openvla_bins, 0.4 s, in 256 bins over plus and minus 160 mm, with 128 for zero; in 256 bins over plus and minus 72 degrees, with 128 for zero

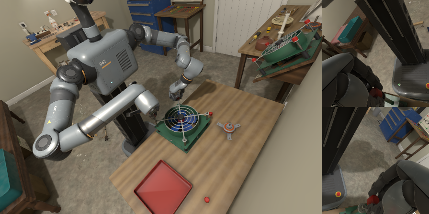R -39 45 771, 20 67 72, -11 -71 69, 10, tips 17 33 123, 25 62 124, 6 59 124, -14 42 56. L 100 -57 874, 22 66 72, 98 -17 -13, 9, tips 16 -33 123, 25 -59 125, 6 -58 125, -13 -41 57. Base. Camera 731, -20 -66 -72

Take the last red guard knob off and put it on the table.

128 128 128 128 128 128 0 128 128 128 128 128 128 128 128 128 128 128 128 124 116 115 128 128 128 0 128 128 128 128 128 128 128 128 128 128 128 128 128 128 128
